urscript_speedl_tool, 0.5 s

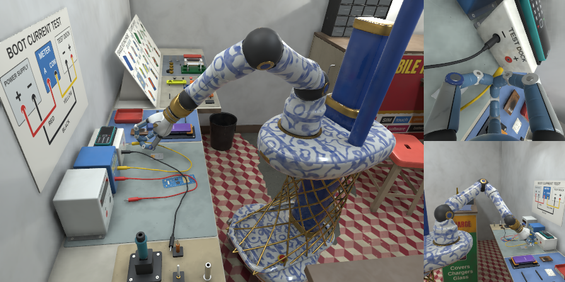R -230 575 813, -71 70 -6, -42 -35 84, 1, tips 0 -10 132, 5 3 130, -8 6 133. Base. Camera 622, 3 56 83, 100 -5 0

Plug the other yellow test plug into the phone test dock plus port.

speedl(in_tool([0.006, 0.000, 0.007, -0.04, 0.14, -0.02]), a=5)
rq_move(255)
set_thumb([0.000, 0.000, 0.000])
set_index([0.000, 0.000, 0.000])
set_middle([0.000, 0.000, 0.000])
set_base([0.000, 0.000, 0.000])
